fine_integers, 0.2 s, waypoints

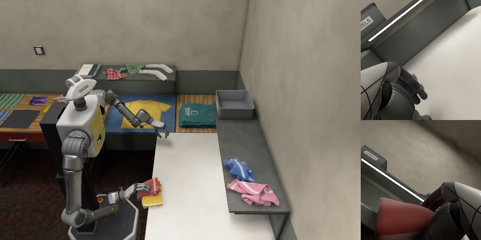R 403 -126 18, 94 7 -33, 33 3 94, 42, tips 13 19 134, 25 76 136, 7 78 136, -11 79 132. L 481 324 104, 25 -4 -97, -95 16 -25, 28, tips 15 -29 134, 25 -73 136, 6 -73 135, -11 -73 131. Base. Camera 629 -1286 1485, -1 80 -61, 100 1 0
40330,-12616,1819,14045,15231,10733,4189,1340,1907,13408,2505,7648,13592,664,7785,13617,-1089,7932,13166,48124,32382,10354,-19127,22594,-2901,2805,1493,-2850,13415,2485,-7265,13556,647,-7285,13518,-1148,-7319,13123,0,0,0

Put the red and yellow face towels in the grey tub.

40478,-12550,2105,14081,15225,10742,2346,1438,2396,13406,2506,6953,13492,663,7089,13511,-1089,7333,13166,48120,32378,10355,-19126,22594,-2901,2820,1526,-2854,13418,2464,-7332,13542,646,-7278,13518,-1145,-7241,13142,22,-4,0
